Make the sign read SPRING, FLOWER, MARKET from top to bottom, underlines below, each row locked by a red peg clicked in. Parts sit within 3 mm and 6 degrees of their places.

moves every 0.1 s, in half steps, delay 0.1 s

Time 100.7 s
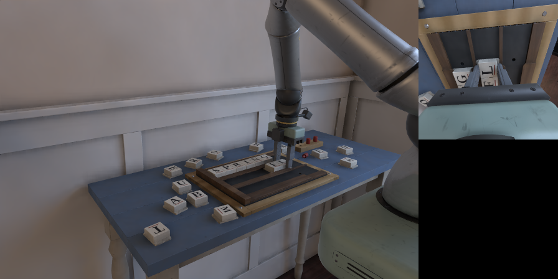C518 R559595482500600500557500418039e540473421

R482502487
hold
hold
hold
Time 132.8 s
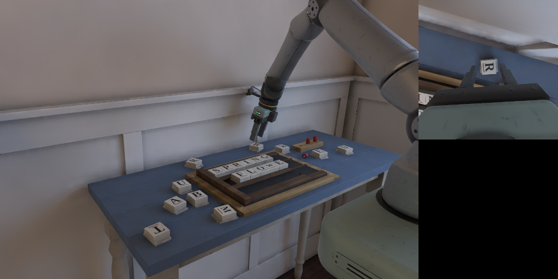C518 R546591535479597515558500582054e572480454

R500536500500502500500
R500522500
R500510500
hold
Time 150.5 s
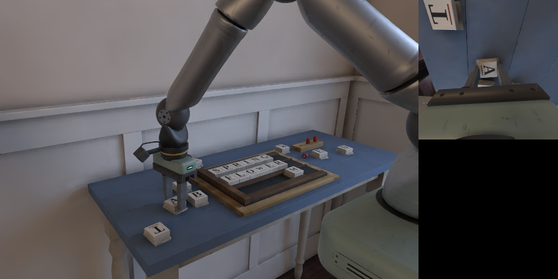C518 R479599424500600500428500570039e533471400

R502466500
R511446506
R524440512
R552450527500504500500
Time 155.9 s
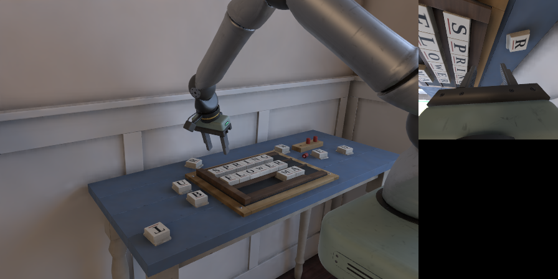C518 R505586488522592533417500556054e536473412

R418512528516486493500
R450508520509490495500
R478504510
R493502503
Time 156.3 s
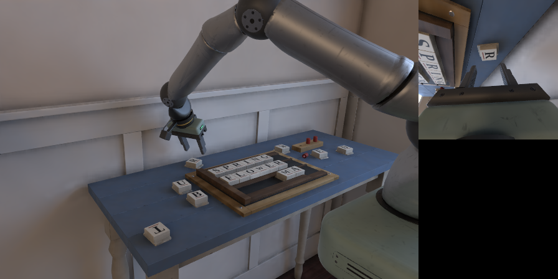C518 R489588493524587543412500548054e525487410

hold
hold
R500508500
R500518500
R500532500
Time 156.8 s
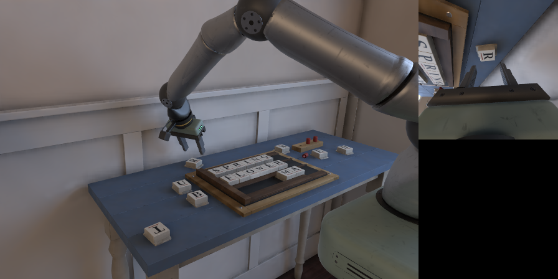C518 R489589493524587544412500548054e524488410

R502540500
R500534500500498500500
R500522500
R500512500
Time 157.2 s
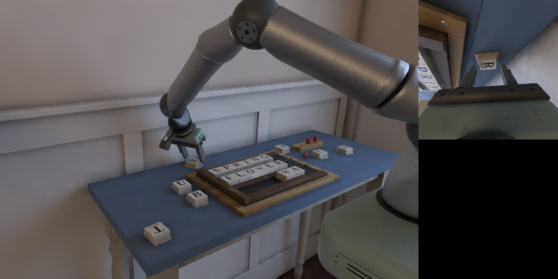C518 R489596493524587544412500548054e522492411

R500504500
hold
R500498498500500500476
hold
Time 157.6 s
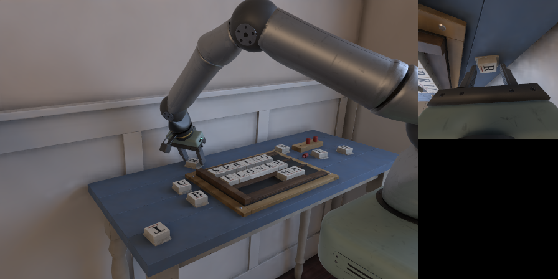C518 R489597493523587544412500547054e522493412

R500500500
hold
hold
hold
R500486500
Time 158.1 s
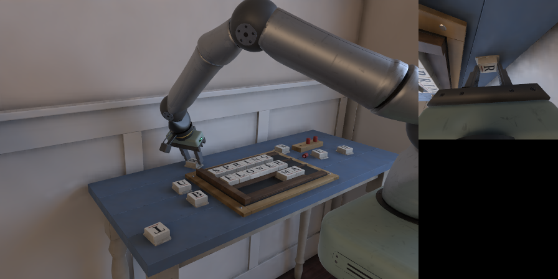C518 R489597493523587544412500547039e522493411

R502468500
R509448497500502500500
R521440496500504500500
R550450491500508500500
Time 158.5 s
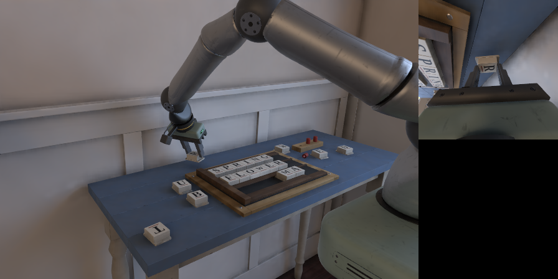C518 R490589493524587544412500548039e524488411

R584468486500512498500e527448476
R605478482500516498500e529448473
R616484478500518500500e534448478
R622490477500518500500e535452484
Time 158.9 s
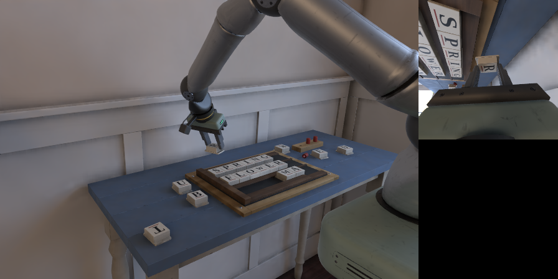C518 R509582489528587541417500556040e530476406

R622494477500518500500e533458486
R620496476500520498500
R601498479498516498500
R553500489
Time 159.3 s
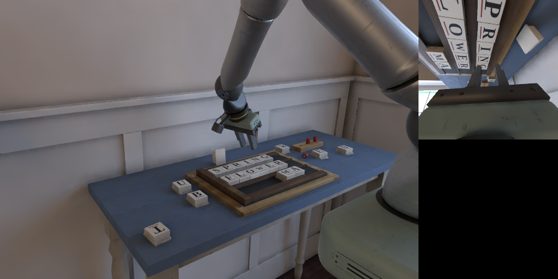C518 R536581484533587537426500567030e538467403

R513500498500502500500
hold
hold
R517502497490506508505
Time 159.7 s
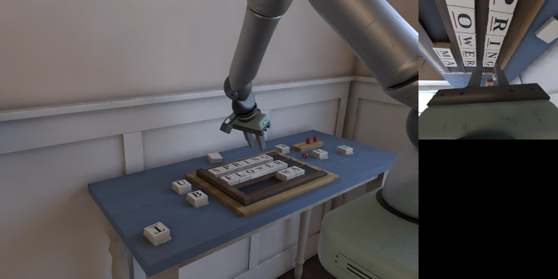C518 R539581483534587537427500568030e540465402

R536504494480512521519
R560506492467518535500e589458569
R573510487457522545505e604462579
R565510489464520542500e597474572
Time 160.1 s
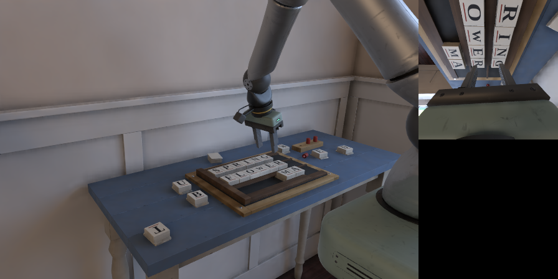C518 R549582482519597517435500576054e551459412

R544510494476516532500
R521508494487508518500
R508502499495502507500
hold
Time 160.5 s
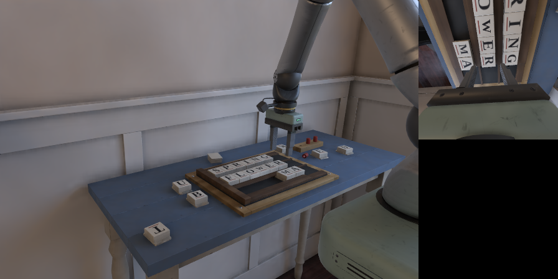C518 R557584480500600500442500582054e567455423

hold
hold
R483498507495504505500
R461498515489508514504
R428498530483512527500
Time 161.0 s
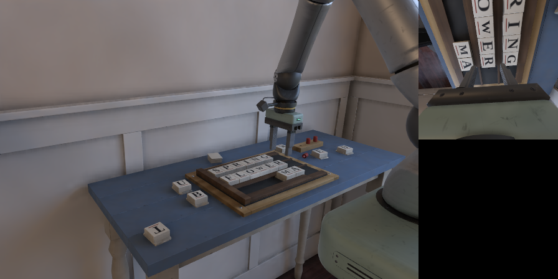C518 R556584481498600499443500582054e568456425

R399498541477518539503
R383502551474520546500
R377506553475520550503e512562581
R375510555476522553500e512570581
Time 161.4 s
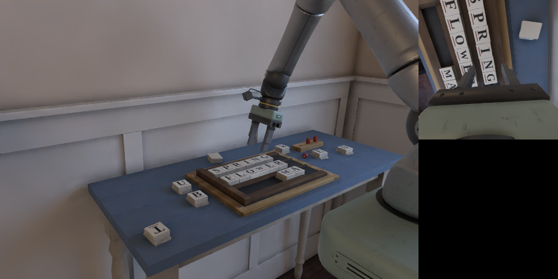C518 R536584489472595484453501588061e571463438

R378514556478522553500e514578580
R398516549483520548500
R420516537489516537500
R451514522494510521500
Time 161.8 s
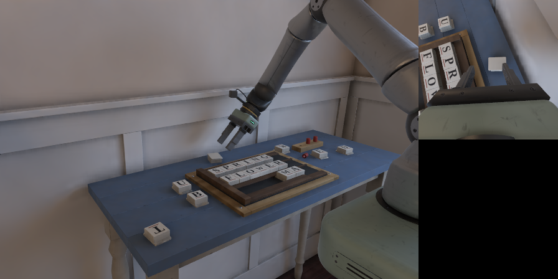C518 R511586501437574478467501594064e573479454

R480514511498504510503
R495508503
hold
hold
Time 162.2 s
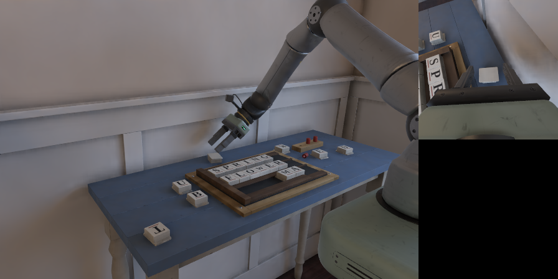C518 R504589504429567479471500596067e574485459

hold
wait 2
R500508500
R500518498
R500532498
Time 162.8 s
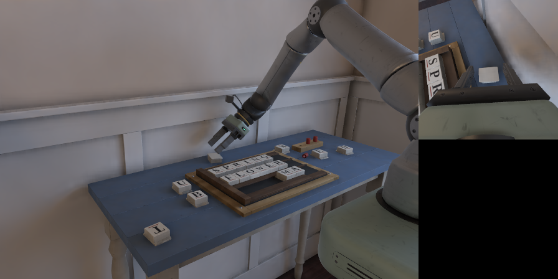C518 R504590504429567479471500596067e574486459

R500540498
R500534500
R500524500
hold
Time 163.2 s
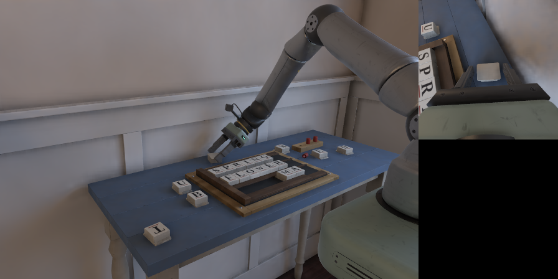C518 R504597503429567479471500596067e574490462

hold
R500500498500500500476
hold
R500500500
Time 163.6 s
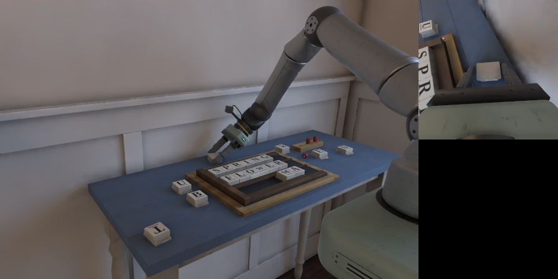C518 R504598503429567479471500596052e574491462

hold
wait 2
R500484500
R502468500
R513450498501500496500
